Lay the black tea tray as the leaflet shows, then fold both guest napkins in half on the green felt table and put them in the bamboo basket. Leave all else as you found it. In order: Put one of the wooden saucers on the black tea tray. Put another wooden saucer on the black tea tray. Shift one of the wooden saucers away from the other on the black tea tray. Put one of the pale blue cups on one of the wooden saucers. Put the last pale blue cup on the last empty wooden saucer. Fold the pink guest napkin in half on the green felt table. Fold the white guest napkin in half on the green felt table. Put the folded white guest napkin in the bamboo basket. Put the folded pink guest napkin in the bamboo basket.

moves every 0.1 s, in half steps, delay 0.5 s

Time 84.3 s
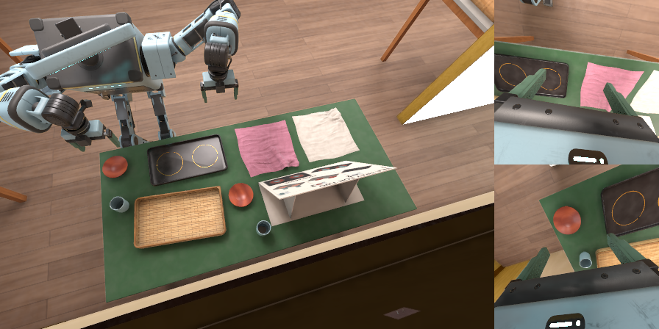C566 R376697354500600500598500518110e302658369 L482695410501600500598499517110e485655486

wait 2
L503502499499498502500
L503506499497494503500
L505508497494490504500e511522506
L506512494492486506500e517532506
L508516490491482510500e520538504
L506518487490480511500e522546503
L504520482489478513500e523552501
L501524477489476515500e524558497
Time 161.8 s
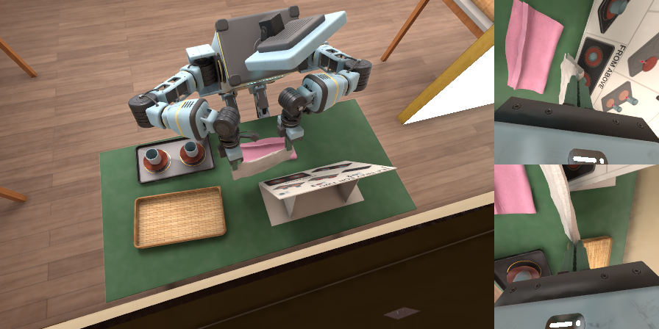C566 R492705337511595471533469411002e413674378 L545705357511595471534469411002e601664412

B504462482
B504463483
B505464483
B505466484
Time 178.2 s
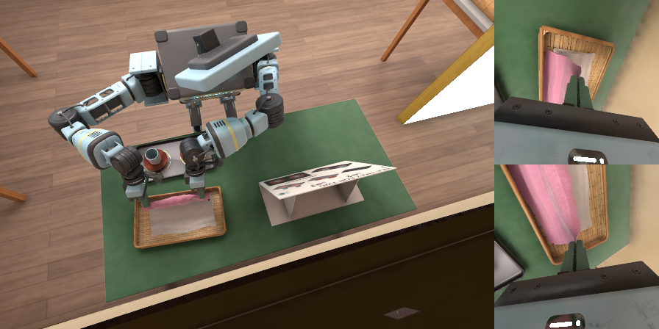C566 R416728303507588454514453413002e349690371 L468728311508588453514453413002e527675379

R506536464492500499500 L504534463492500499500e489544496
R503518478 L502518480e494528498
L502504494
hold
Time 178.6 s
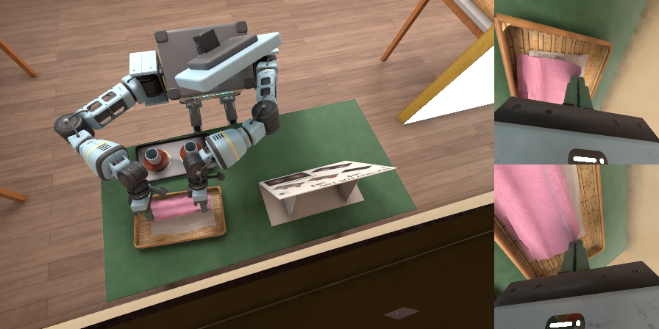C566 R418736293508585448514447416002e352694368 L469737301508585448513448416002e524685377

hold
R500500500500500500522 L501502498500500500522
hold
hold
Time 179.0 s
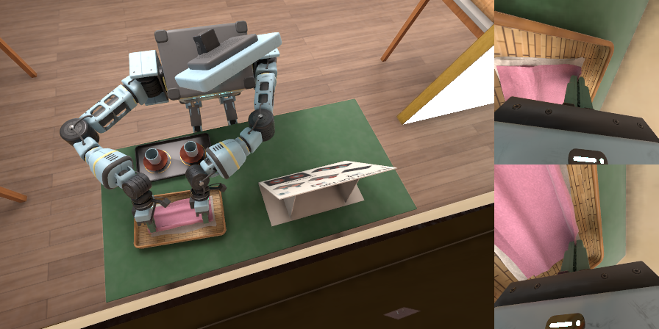C566 R419743287508583445513444418002e354697366 L470743295509583445513444418002e522691377

hold
R500496500 L499494502
R501472504 L498472506
R497446514500500500536 L499448515502498501536
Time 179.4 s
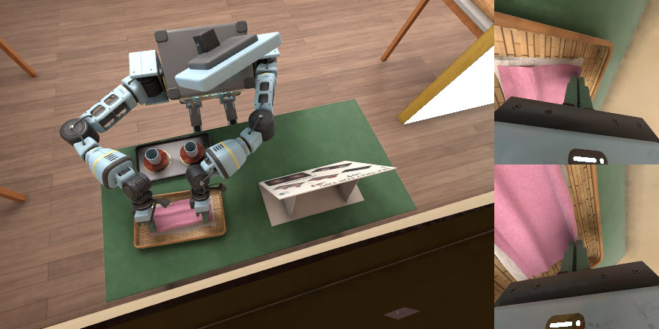C566 R419742287509583444513444418018e354697366 L470743295509583444513444418015e522691377

R489438540508500501500 L499438542508498501500
R482442566518500502500 L496440568518500502500
R478448585526500504500e487486513 L496446589524500504500e532456506
R474454599530500506500 L496452602528500505500
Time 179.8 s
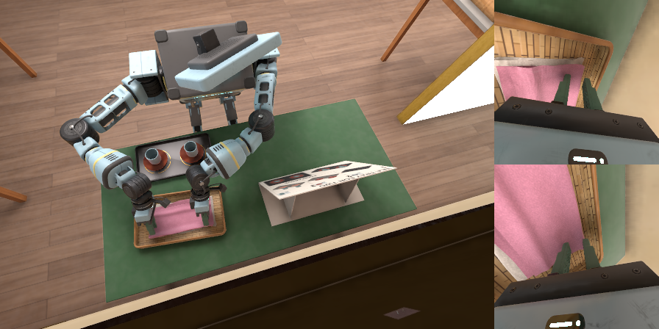C566 R419742287509583445513444418024e354696366 L470742295509583444513444418024e523690377

R472456603530500504500 L494456606530500504500
R472456603530502504500e473462529 L494456608532500504500e522470509
R472456604532502506500e478464528 L494456608532500504500
R473456601530500506500e481476525 L495456604530500504500
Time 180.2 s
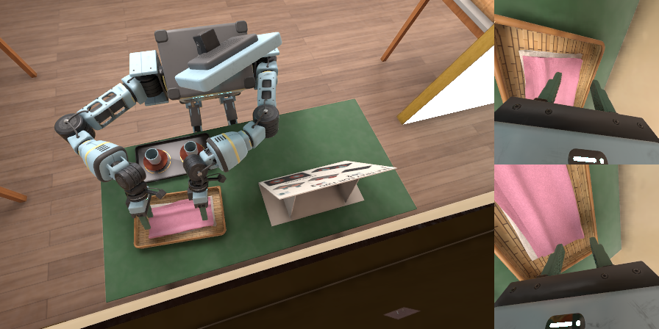C566 R416729297508587452514451414060e350692370 L469729306508587452514451414060e528681378

R477464583526500504500 L496464587524500504500
R483474564520500502500 L497474566520500502500
R491484541514500503500 L499484542515500501500
R494490523508500503500 L498490525508500501500
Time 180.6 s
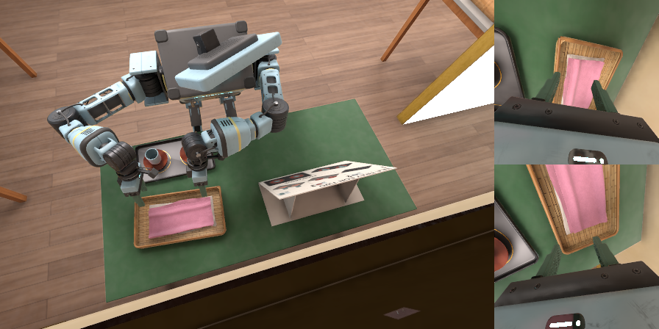C566 R410717322504597474515474405060e345686376 L468718332504597475516474405060e534675380

R497496509
hold
R500500500 L500500500
R500500500
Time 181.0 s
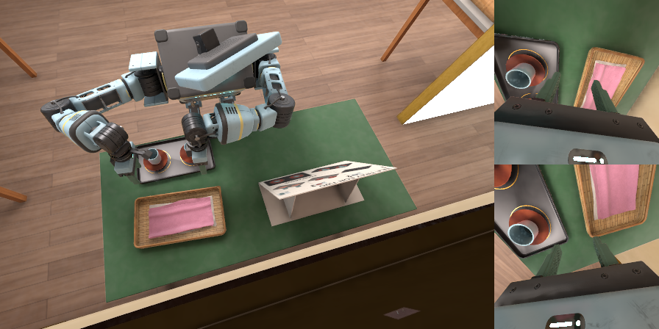C566 R406711336502599488516487402060e342684379 L467712346502599488516488402060e536672381

hold
hold
hold
hold
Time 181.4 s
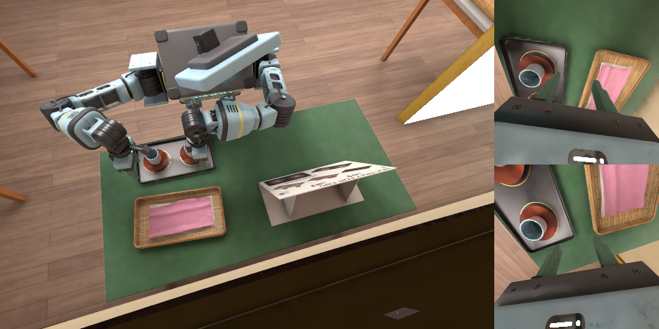C566 R405711338501599490516490402060e342684379 L467711348502599490516490402060e536672381

hold
hold
hold
hold
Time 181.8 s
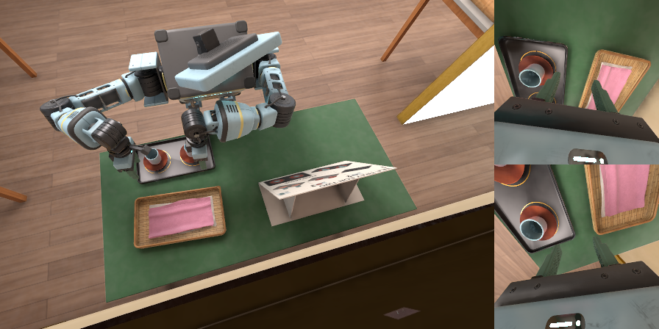C566 R405710338501599490516490402060e342684379 L467711348502599490516490402060e536672381

hold
hold
hold
hold
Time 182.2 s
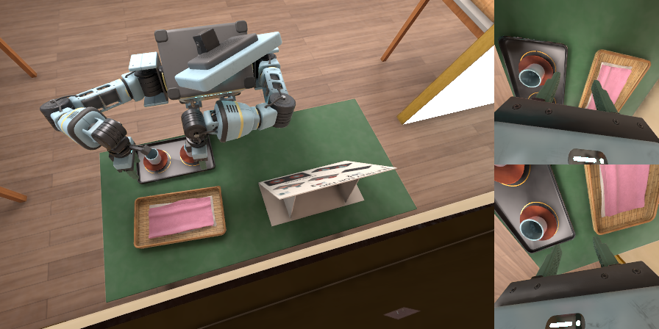C566 R405710338501599490516490402060e342684379 L467711348502599490516490402060e536672381

done
